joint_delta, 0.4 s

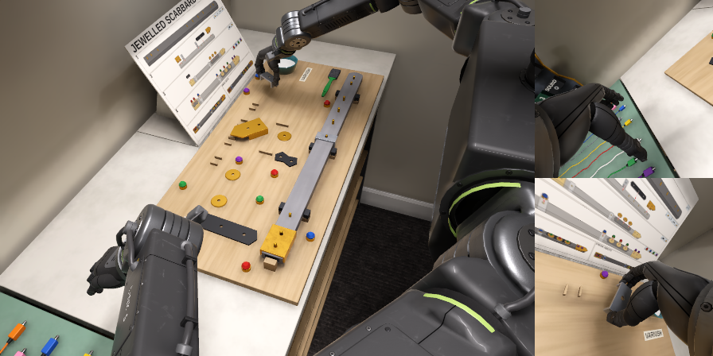R joints 90 62 -121 72 61 -36 64, 587 -503 82, 0 -1 -100, 87 -49 1, 47, tips 13 8 104, 20 68 105, 5 68 105, -8 33 49, -18 33 45. L joints 108 62 -121 123 51 -57 75, 501 237 184, 0 0 -100, -100 0 0, 81, tips 13 10 103, 18 -89 104, 3 -90 105, -11 -90 102, -24 -88 86. Torso joints 734. Base. Camera 184 463 744, 28 -64 -71, -93 -37 -3

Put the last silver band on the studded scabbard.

R518567510771325389651485t501518498i499491499m500490498r500501499l500500499 L500500500499500500500500 B500500500
